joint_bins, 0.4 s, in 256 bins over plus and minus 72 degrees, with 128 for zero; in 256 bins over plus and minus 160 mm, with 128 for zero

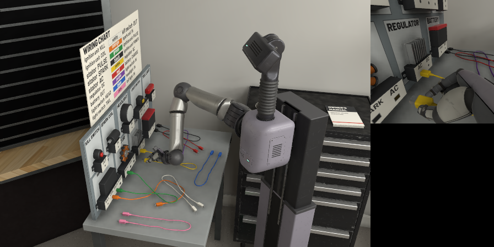R joints 115 60 14 122 32 93 43, 388 -421 72, 69 -45 -57, -55 -84 0, 6, tips 12 26 105, 14 52 106, 6 38 52, -9 36 47. Torso joints 790. Base. Camera 836 1043 1122, -35 -80 -49, -91 40 -1

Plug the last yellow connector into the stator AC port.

122 125 131 118 130 122 127 0 128 128 128 128 128 128 128 128 128 128 128 128 128 128 128 128
